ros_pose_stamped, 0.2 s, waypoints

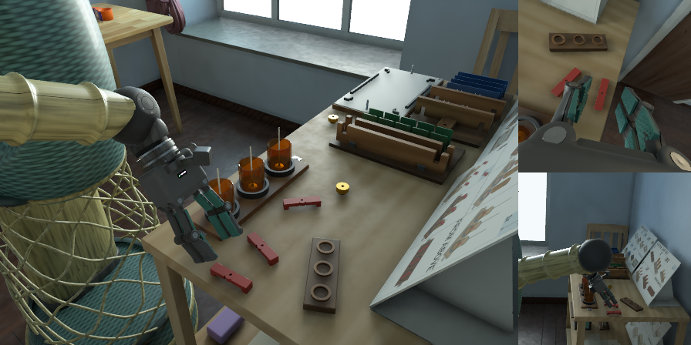R 629 -124 882, 61 -3 -79, -5 -100 0, 52. Camera 954 -481 1343, -45 68 -57, 85 53 -4
pose: {position: {x: 0.6291, y: -0.1243, z: 0.8821}, orientation: {x: 0.947, y: -0.022, z: 0.321, w: 0.008}}
gripper: {position: 0.0522}

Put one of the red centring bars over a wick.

pose: {position: {x: 0.6357, y: -0.1242, z: 0.8659}, orientation: {x: 0.947, y: -0.022, z: 0.321, w: 0.008}}
gripper: {position: 0.0382}
